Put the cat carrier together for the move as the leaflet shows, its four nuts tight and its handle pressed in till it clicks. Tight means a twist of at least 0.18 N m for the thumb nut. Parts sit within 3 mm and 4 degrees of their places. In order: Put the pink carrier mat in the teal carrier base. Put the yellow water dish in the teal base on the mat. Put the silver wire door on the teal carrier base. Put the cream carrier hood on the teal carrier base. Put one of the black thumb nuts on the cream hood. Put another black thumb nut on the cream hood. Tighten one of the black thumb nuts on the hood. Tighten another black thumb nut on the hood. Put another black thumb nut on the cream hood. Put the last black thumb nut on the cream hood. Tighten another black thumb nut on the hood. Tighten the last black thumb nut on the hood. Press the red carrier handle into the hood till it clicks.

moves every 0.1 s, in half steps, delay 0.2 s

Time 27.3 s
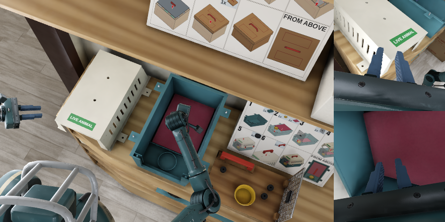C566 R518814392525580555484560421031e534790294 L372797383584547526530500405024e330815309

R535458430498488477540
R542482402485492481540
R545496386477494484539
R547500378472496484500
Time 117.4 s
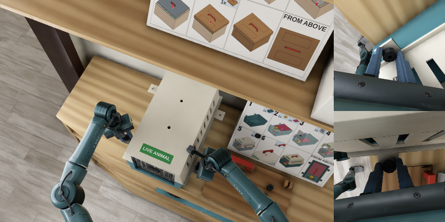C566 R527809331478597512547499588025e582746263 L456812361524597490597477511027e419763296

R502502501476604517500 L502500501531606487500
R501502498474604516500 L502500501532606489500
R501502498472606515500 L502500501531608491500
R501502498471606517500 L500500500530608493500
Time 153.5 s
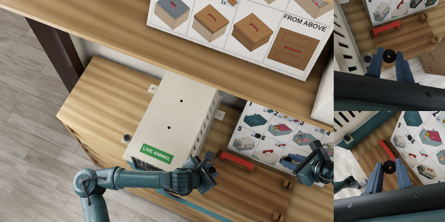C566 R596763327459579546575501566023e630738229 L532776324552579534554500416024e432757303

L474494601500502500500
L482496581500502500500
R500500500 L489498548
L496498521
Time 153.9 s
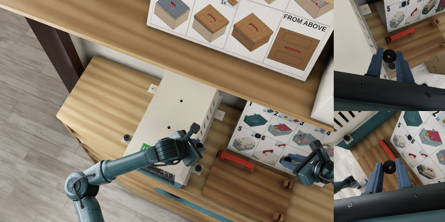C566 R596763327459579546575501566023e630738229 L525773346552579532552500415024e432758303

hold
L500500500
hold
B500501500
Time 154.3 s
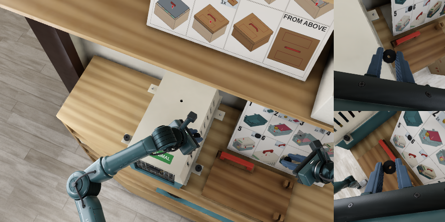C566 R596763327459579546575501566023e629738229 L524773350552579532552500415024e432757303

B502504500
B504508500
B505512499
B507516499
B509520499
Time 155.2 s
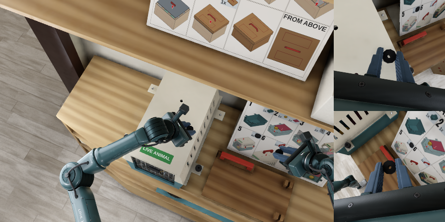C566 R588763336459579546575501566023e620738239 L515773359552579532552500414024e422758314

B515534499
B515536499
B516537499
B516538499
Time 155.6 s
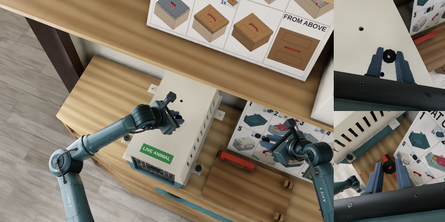C566 R577763347459579546575501566023e608738251 L505773370553579532552500414024e412758325

B516537498
B516537498
B516536499
B515535499
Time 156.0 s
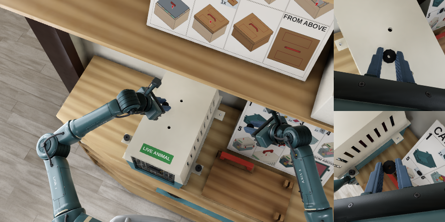C566 R565763360459579546576501565023e596738263 L493773383553579531551500414024e400758339

B515534499
B514532499
B512529499
B511525499
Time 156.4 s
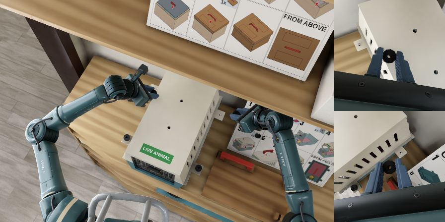C566 R554763371460579546576501565023e585738275 L482773396553579531551500414024e389758351

B510522499
B508519499
B506515499
B505511500
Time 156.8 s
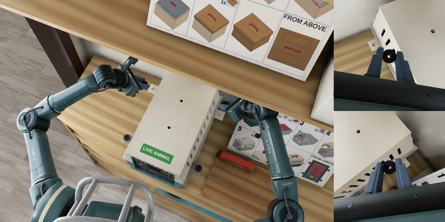C566 R546763380460579546576501565023e578738282 L475773404553579531551500414024e382758359

B503507500
hold
hold
hold
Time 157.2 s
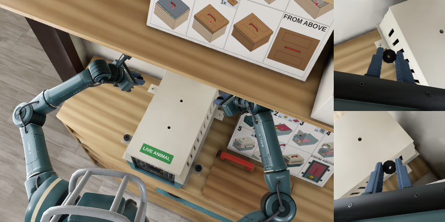C566 R543763383460579546576501565023e575738285 L472773408553579531551500414024e379758362

hold
hold
R516514499 L509506518
R536530500 L518512536
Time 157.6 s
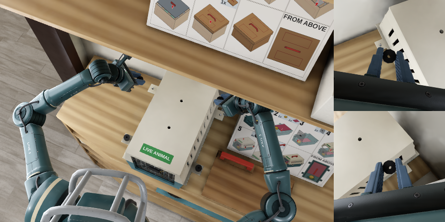C566 R544763383460579546576501565023e575738285 L472773407553579531551500414024e379758362

R551552501500502500500 L523530543
R551568501 L522548542
R534584499 L513570527
R514594498501500498500 L505586512
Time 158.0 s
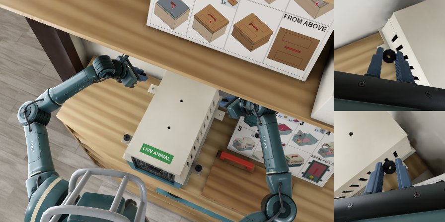C566 R552772383460579547576501564023e578744283 L475778415553579531550500414024e385760364

R503600499 L500594504
R500598500 L500590500
R501578498 L500572500
R501558498 L500552500
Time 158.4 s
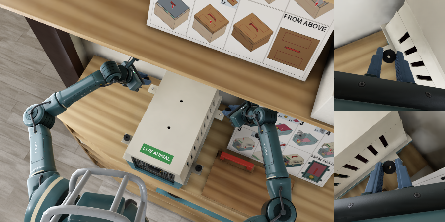C566 R555792383461579547576500565023e579754282 L476797417553579531550500414024e384768362

R501528498 L500526500
R498508499
R498500499
hold
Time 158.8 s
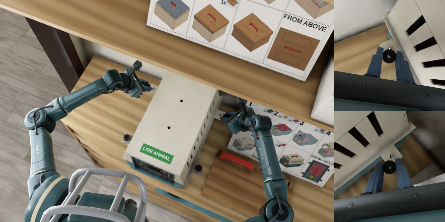C566 R555802383461579547576500564023e579757281 L476806417553579531550500414024e384771362

R498500504 L502500501
R492502516 L513504504
R485506530 L526508511
R485510530 L527512513
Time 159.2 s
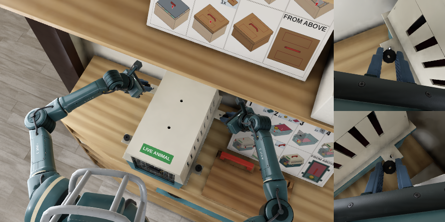C566 R554803384461579547577500564023e578757283 L477806417553579531550500414024e385771362

R490512524 L520514510
R496512512 L509514504
R498512504 L504512500
R497508501 L501508498
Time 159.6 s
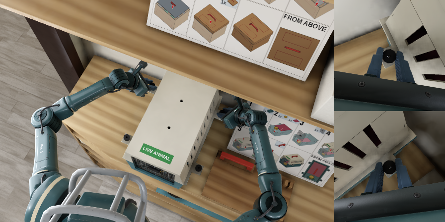C566 R552805390461579547576500565023e575759288 L482809420553579531550500414024e390772363

R497504501 L503502499
R499502502 L502500501
R504500502 L501500503
L498500504
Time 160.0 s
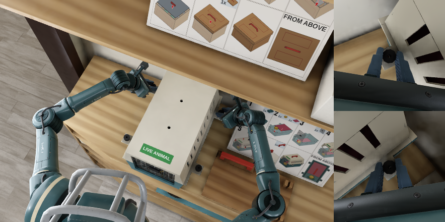C566 R551806390461579547577500564023e575759288 L482810419553579531550500414024e390773363

R504500497 L495500502
R502500496 L495500497
R500500496 L497500496
R498500499500500500500 L499500497500500500500
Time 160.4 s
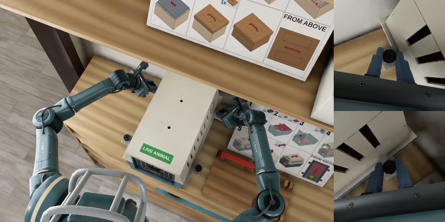C566 R552806390460579547576500565023e575760288 L482810420553579531550500413024e389773363

R498502499500502500500e501494498 L502502496500502500500
R499502502500516500500e505486494 L504504497500516500500
R502504501500530500500 L500506500500530500500
R502506501500536500500 L500504500500536500500
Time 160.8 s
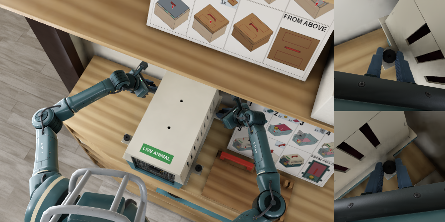C566 R551807390462579548578500563023e576758287 L482810419554579530549501413024e390773363

R500504500500532500500 L500504500500534500500
R500504500500520500500 L500504500500522500500
hold
hold
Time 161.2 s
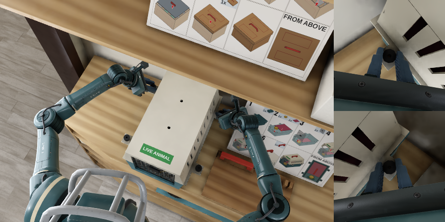C566 R552807390474579556591500542023e577755285 L482811419560579516525500403024e392773363

hold
R501504498485494495510 L500504500488496514510
R501504498471488490500 L498504499476490526500
R500500500470480485500 L498504499467478530500
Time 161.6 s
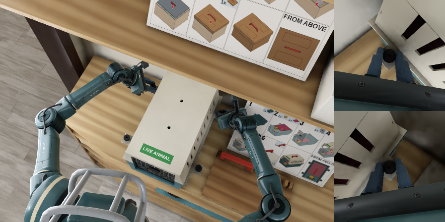C566 R552807390475580555591500541024e576754286 L482811419559579514524500403024e394772364

R499500497471470481500 L497500501461464530500
R499500497473454478500 L496500498455442531500
R501500498478440478500 L497502496451422531500
R501500498489434481500 L498500499457412523500
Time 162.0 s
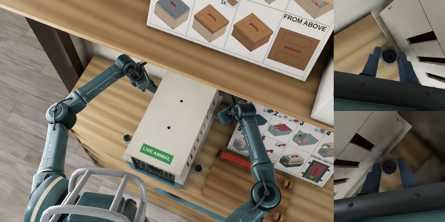C566 R552808389478592531582500557033e566752298 L481812419538592501546482413034e410765366

R501500498503434486500 L500500500466408514500
R500500500510436489500 L500498500471408510500
R500500500512436490500 L500500500471408510500
R500502500512436490500 L500500500473408509500
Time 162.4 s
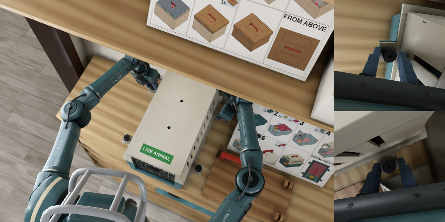C566 R552807389480597516545494589033e560753304 L481812419526596493591473469034e419762366

R502502501512434490500 L500500500475406510500
R500500500511436492500 L499502502477406511500
R500500500511436492500 L500500500478406509500
R500500500513436493500 L500500500479406507500
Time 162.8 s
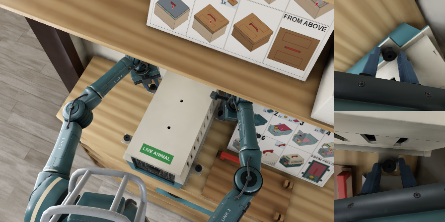C566 R552808389479597515497485599033e558754306 L481812419525596492589480540034e420762366

R499500502514436494500 L500500500477406506500
R500500500517436493500 L500500500478408505500
R500500500517436493500 L500500500476408504500
R500502500518436491500 L500504500476406504500
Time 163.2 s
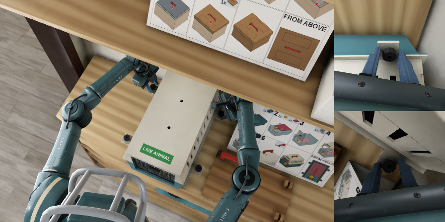C566 R552808389478597514451477584033e558754306 L481812419525597494542495591034e418762366

R500506500516442490500 L500506500476412504500
R500504500511464492500 L500504500486446502500
L500500500496482500500
R500500500500498500500 L500500500
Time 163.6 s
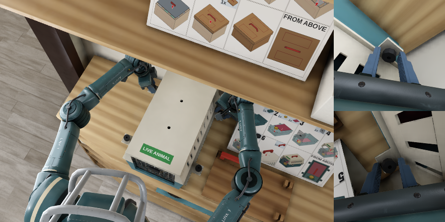C566 R552808389478596516419473551033e559755305 L481812419526596495478511597034e416763366

hold
L501500498500500500500
hold
L500500500
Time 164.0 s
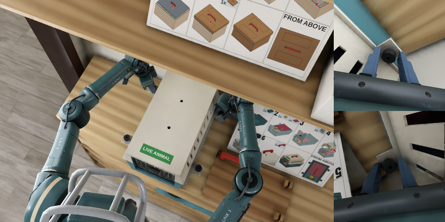C566 R552809389478596516417473549033e559755305 L481812419527596495475512596034e416763366

R500500500497508501487 L499500502502508501487
R500500500487544507500 L500500500512546499500
R500500500477586515500 L500500500522586495500
R500500500475604514500 L500500500527604495500
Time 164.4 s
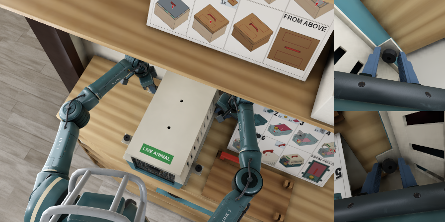C566 R552809389478596515421473555027e559755305 L481812419526596495481510598034e417763366

R500500500474608512500 L500500500527608495500
R500498500476608513493e501486498 L500500500527608495500e508498497
R500498500479608514500 L501500498526608493500
R500498500484610514500 L501500498527608491500
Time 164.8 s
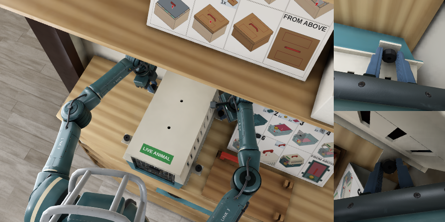C566 R552809389479597514486483598026e558754306 L481812419525597493555492583026e419762366

R500498500485610517500 L501500498529608487494
R500498500484610519500 L500500500530610488500
R500498500483608521500 L500500500530608488500
R500500500482608522500 L500500500533608487500
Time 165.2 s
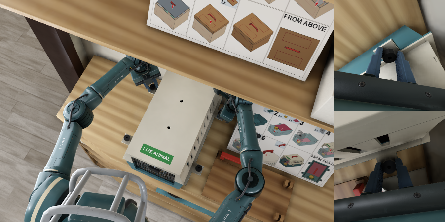C566 R552809389480596518563498577024e561752303 L481812419525596492596476514026e419762366

R500498500481610524500 L500500500535610488500
R500500500480608522500 L500500500534608490500
R500500500479608521500e496486504 L500500500533606492500
R500500500479608525500 L500500500532608494500
